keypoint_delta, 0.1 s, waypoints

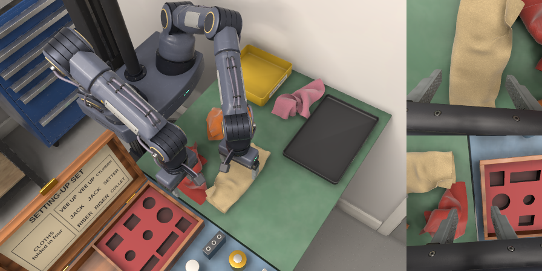R -153 918 450, 0 100 0, -62 0 -78, 50. L 7 1023 552, 0 100 0, -83 0 55, 98. Camera 1091, -9 83 55, 99 10 0

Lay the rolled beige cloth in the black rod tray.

R500500500 L499505496499500508501501491
